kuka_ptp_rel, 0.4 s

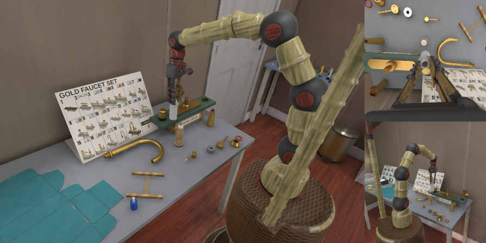R joints -10 11 22 81 1 68 1, 608 106 262, -4 1 -100, -14 99 2, 25. Torso joints 115. Base. Camera -116 774 818, 57 -59 -57, -67 -74 9

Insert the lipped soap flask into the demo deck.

PTP_REL {A1 8.88, A2 -0.08, A3 -0.61, A4 -0.51, A5 -0.38, A6 1.52, A7 -15.52}
GRIP(15.0)
